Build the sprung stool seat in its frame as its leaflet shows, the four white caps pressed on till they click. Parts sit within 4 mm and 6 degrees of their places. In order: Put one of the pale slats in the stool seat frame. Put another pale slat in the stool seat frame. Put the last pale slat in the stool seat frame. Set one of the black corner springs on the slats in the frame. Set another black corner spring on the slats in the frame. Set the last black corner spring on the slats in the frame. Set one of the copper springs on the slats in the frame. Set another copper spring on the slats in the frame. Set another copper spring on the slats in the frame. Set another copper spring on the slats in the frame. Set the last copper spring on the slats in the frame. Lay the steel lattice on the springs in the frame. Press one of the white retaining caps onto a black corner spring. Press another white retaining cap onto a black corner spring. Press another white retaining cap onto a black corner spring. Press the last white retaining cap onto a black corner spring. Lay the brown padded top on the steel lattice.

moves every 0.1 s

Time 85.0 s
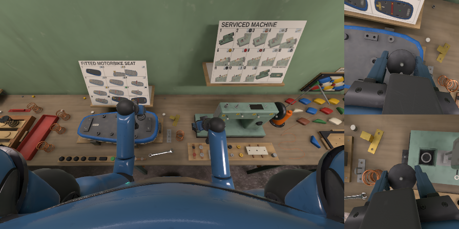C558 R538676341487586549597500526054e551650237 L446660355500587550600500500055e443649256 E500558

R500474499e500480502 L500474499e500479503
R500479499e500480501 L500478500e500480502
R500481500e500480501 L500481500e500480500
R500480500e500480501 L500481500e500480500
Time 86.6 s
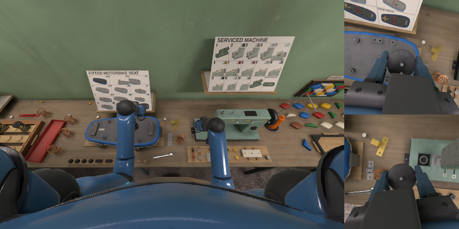C558 R537677341487586548597500526054e549650236 L446661355499587550600501500055e442649256 E500558

B494528500
B493534500
R497498499 B492539500
B491543500
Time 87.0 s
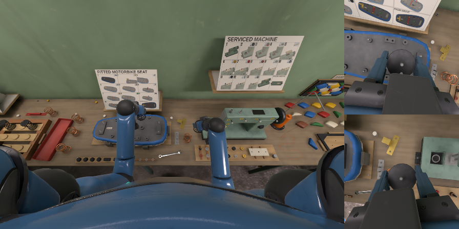C558 R538676341487586549597500526054e551650237 L446661355500587550600500500055e443650256 E500558

B490546500
B490548501
B490549501
B490550500
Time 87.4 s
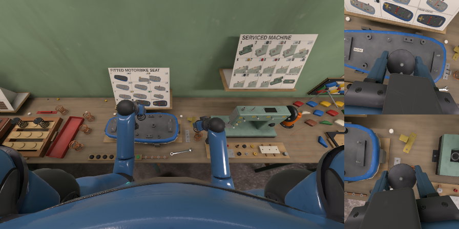C558 R538676341487586549597500526054e550650237 L446661355500587550600500500055e443650256 E500558

B490549500
B490547500
B491543500
B492539500
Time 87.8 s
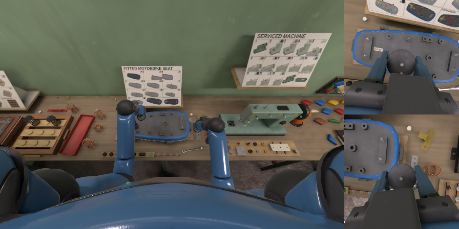C558 R538676341487587549597500526054e552650237 L447661355500587550600500500055e444650256 E500558

B493533501
B495527500
B496521500
B497514500
